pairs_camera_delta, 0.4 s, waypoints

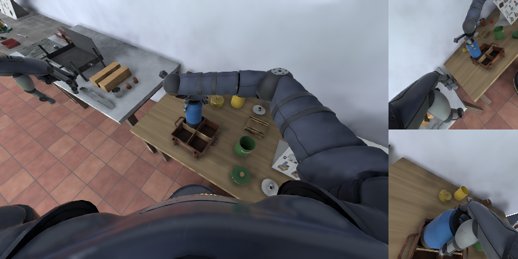R -3 -125 653, -1 50 87, 75 -57 33, 90, tips 16 -6 125, 22 103 125, 4 96 126, -13 97 122, -28 97 106. L -423 -112 414, 0 50 87, -71 61 -35, 53, tips 15 -13 125, 24 -80 126, 7 -81 126, -10 -40 66, -22 -39 59. Base. Head -5 60. Camera 704, 0 -50 -87

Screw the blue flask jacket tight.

R: position x=+0 y=+2 z=+2 rotation rx=+0.1 ry=+18.2 rz=+30.3 grip=-15 thumb thumb_x=+0 thumb_y=+6 thumb_z=+1 index index_x=-1 index_y=-3 index_z=+1 middle middle_x=+0 middle_y=-2 middle_z=+0 ring ring_x=+0 ring_y=+1 ring_z=+0 little little_x=+0 little_y=+0 little_z=+0 | L: position x=+0 y=+0 z=+0 grip=+1 thumb thumb_x=+0 thumb_y=+0 thumb_z=+0 index index_x=+0 index_y=+0 index_z=+0 middle middle_x=+0 middle_y=+0 middle_z=+0 ring ring_x=+0 ring_y=+0 ring_z=+0 little little_x=+0 little_y=+0 little_z=+0 | base forward=+0 left=+0 turn_left=+0.0
